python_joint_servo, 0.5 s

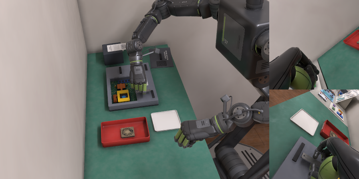R joints 73 52 -92 97 105 -46 -49, 452 -152 842, 1 2 -100, 15 99 2, 3, tips 17 34 106, 19 58 108, 6 44 63, -10 42 57, -22 41 51. L joints 35 97 -53 127 33 -18 58, 447 341 977, 40 -12 -91, -88 25 -42, 0, tips 22 -44 81, 17 -48 125, 6 -44 74, -10 -40 66, -22 -39 60. Torso joints 417. Base. Camera 727 1036 1769, -16 -79 -60, -96 25 -8
right.servo_j([1.268, 0.906, -1.608, 1.700, 1.840, -0.806, -0.849])
right.gripper.move(0.003)
right.move_thumb(0.017, 0.034, 0.106)
right.move_index(0.019, 0.058, 0.108)
right.move_middle(0.006, 0.044, 0.063)
right.move_ring(-0.010, 0.042, 0.057)
right.move_little(-0.022, 0.041, 0.051)
left.servo_j([0.611, 1.701, -0.923, 2.210, 0.572, -0.315, 1.020])
left.gripper.move(0.000)
left.move_thumb(0.022, -0.044, 0.081)
left.move_index(0.017, -0.048, 0.125)
left.move_middle(0.006, -0.044, 0.074)
left.move_ring(-0.010, -0.040, 0.066)
left.move_little(-0.022, -0.039, 0.060)
torso.move(0.417)
base.move(0.000, 0.000, 0.000)

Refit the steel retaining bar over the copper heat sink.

right.servo_j([1.241, 0.908, -1.504, 1.435, 2.022, -0.983, -1.110])
right.gripper.move(0.000)
right.move_thumb(0.018, 0.041, 0.103)
right.move_index(0.020, 0.049, 0.103)
right.move_middle(0.006, 0.045, 0.062)
right.move_ring(-0.010, 0.043, 0.056)
right.move_little(-0.021, 0.041, 0.052)
left.move_thumb(0.022, -0.045, 0.080)
left.move_little(-0.022, -0.038, 0.060)
